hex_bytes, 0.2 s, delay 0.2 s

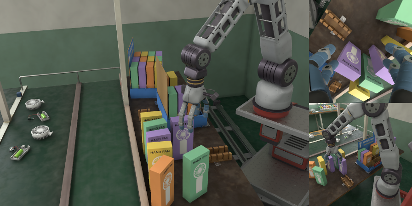R 125 602 971, 0 100 0, -58 0 -82, 98, tips 18 -57 147, 18 57 147, -18 57 147, -18 -57 147. Base. Camera 834, -2 47 88, 100 4 0

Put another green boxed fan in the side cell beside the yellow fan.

97C9CD8177FC802950382800800800800800800800800800800800800800800800
